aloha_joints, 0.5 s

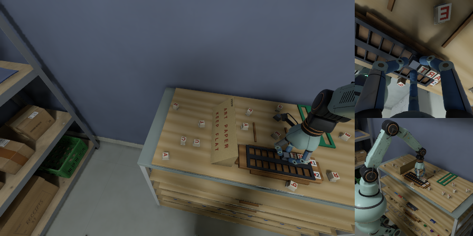R joints 16 19 110 1 45 73, 404 -126 921, -6 -1 -100, 2 -100 1, 29, tips 0 -22 146, 20 11 146, -20 11 147. Torso joints 248. Base. Camera 49 225 1489, 61 12 -78, 20 -98 0
[0.275, 0.333, 1.925, 0.018, 0.783, 1.269, 0.20, 0.000, -0.022, 0.146, 0.020, 0.011, 0.146, -0.020, 0.011, 0.147, 0.248, 0.000, 0.000, 0.000]

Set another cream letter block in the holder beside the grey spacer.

[0.166, 0.412, 1.650, 0.020, 0.960, 1.553, 0.21, 0.000, -0.023, 0.146, 0.020, 0.011, 0.146, -0.020, 0.012, 0.147, 0.248, 0.000, 0.000, 0.000]
